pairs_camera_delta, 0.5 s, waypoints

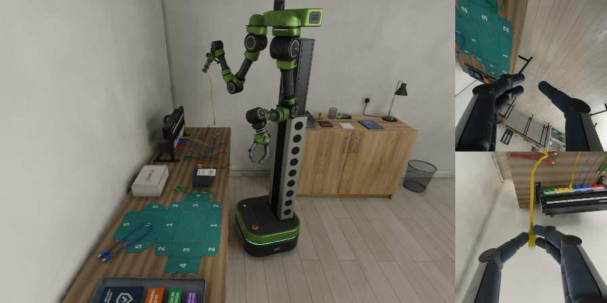R -191 -682 2086, -50 76 41, -2 47 -88, 6, tips 0 -11 145, 12 11 147, -12 13 147. L 157 45 1324, -23 97 4, 93 21 30, 22, tips 0 20 146, 12 -19 147, -12 -19 147. Base. Camera 1706, -1 -89 -46

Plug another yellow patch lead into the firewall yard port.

R: position x=+10 y=-5 z=-1 rotation rx=-2.5 ry=-7.4 rz=-3.7 grip=-6 thumb thumb_x=+0 thumb_y=+16 thumb_z=-7 index index_x=+0 index_y=-13 index_z=-5 middle middle_x=+0 middle_y=-14 middle_z=-5 | L: position x=+0 y=+0 z=+0 grip=-1 thumb thumb_x=+0 thumb_y=+0 thumb_z=+0 index index_x=+0 index_y=+0 index_z=+0 middle middle_x=+0 middle_y=+0 middle_z=+0 | base forward=+0 left=+0 turn_left=+0.0
